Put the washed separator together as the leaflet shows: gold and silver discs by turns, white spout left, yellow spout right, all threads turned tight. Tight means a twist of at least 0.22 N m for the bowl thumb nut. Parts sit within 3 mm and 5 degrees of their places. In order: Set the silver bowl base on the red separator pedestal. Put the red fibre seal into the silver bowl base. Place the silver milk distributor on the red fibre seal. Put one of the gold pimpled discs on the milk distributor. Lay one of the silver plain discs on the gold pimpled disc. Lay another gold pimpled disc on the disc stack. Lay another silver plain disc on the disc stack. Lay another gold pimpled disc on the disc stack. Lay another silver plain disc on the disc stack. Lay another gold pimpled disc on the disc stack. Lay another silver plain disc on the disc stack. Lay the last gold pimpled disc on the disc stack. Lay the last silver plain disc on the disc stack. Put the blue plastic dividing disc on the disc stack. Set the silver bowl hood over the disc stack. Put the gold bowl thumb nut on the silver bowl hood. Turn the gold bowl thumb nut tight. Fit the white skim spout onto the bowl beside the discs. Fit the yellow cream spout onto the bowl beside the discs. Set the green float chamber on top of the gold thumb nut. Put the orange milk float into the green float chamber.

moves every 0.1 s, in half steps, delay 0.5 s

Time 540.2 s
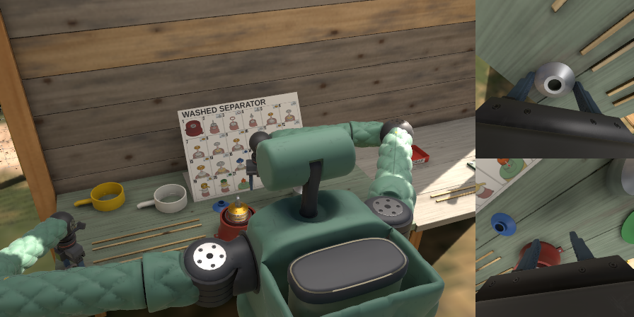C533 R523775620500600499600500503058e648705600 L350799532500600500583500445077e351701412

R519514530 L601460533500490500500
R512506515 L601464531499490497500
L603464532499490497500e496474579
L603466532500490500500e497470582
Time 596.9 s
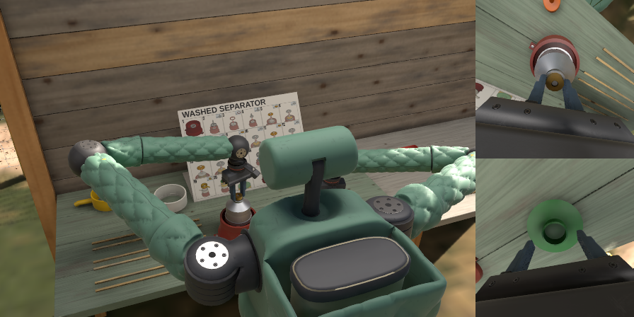C533 R588786600499600500600500503084e705706559 L498758582499600500406499467033e387679526

L499496497500600500513e502510505
L499496497500562500500
L499496497500522500500
hold
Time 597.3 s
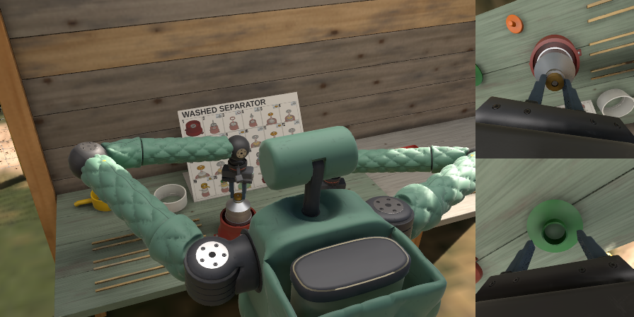C533 R588786600499600500600501503084e705706559 L498758582499600500406500535033e387681526

L499498497500494500500
L499498497502456501500
L499498497502416501500e506500506
L499498497501396498500
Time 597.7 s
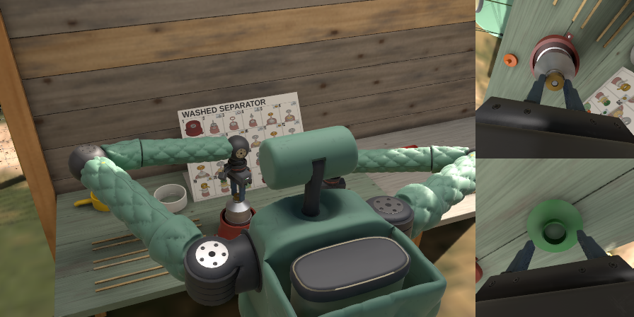C533 R588786600499600500600501503084e705706559 L498758582499600500441500580046e387682526

L499498497501394498500e505496504
L499498497500390500500
L499496497500390500500e510494508
L499496497500394500500
